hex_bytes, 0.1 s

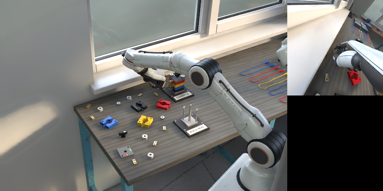R 39 1102 1575, -7 99 12, 86 0 51, 0, tips 47 111 134, 41 156 173, 8 57 91, -14 54 84, -31 53 77. Base. Camera 1128, 0 59 81, 100 0 0

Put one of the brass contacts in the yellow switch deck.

7FF7FF806800800800FFF800800800800800800800800800800800800800800800800800800
